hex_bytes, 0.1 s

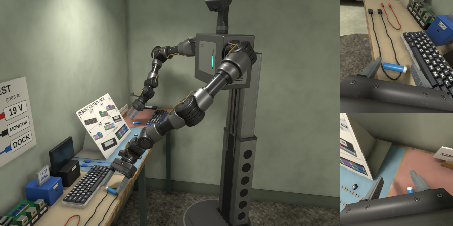R -280 624 1817, -60 76 -24, -38 0 93, 73. L -252 673 1012, -48 61 -63, -80 0 60, 79. Base. Camera 703, 0 31 95, 100 0 0

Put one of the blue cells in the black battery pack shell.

80080080080080080056880080080080080080078F800800800
